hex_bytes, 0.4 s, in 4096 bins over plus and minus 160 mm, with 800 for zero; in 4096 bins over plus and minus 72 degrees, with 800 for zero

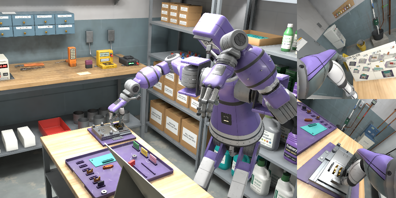R -150 776 1677, 0 100 0, -87 0 -49, 16, tips 15 24 124, 15 67 126, 6 44 64, -11 42 56. L 207 381 969, 0 100 0, 57 0 82, 96, tips 15 12 123, 21 -106 124, 4 -106 125, -13 -107 122. Base. Camera 834, 1 35 94, 100 -4 0

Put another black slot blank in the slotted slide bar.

8047FE7F5800800800C7E7FE7D580180181E8008007F78338007FA834800800800800800800000800800800800800800800800800800800800800800800
